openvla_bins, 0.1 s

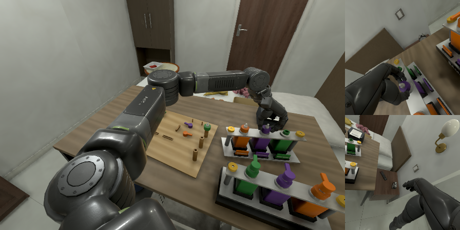R 489 241 0, 3 78 62, 81 -39 44, 96, tips 15 -12 123, 21 106 124, 4 106 125, -13 107 122, -28 104 102. L 377 51 576, 3 78 62, -98 -9 16, 26, tips 15 -26 125, 23 -67 126, 6 -67 125, -10 -43 58, -22 -42 52. Base. Head 54 37. Camera 1395, -3 -78 -62

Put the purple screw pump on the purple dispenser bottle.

128 128 128 128 128 128 255 128 128 128 128 128 128 128 128 128 128 128 128 128 128 128 127 128 128 129 157 152 29 128 128 128 128 128 128 128 128 128 128 128 128 128 128 128 128 128 128 128 128
